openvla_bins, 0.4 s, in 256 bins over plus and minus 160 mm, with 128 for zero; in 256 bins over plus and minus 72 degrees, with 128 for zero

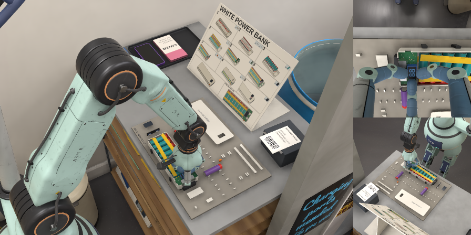R 32 180 1210, 0 64 77, -1 -77 64, 15, tips 0 -17 133, 15 8 132, -11 6 133. Base. Camera 1062, 0 -67 -74

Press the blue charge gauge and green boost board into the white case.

128 130 131 128 128 128 0 128 128 128 128 128 128 128 128 128 128 128 128
